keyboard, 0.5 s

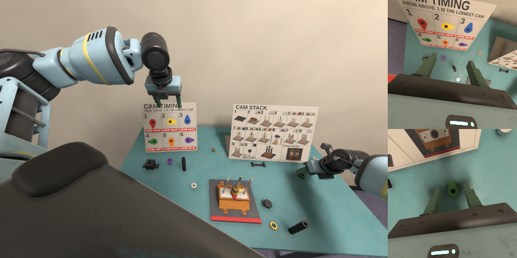R 538 565 339, 1 94 33, 100 1 -6, 50. L -99 262 461, 1 94 34, 100 0 -4, 70. Base. Camera 597, 0 65 76, 100 0 0

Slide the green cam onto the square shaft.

R> f15 x10
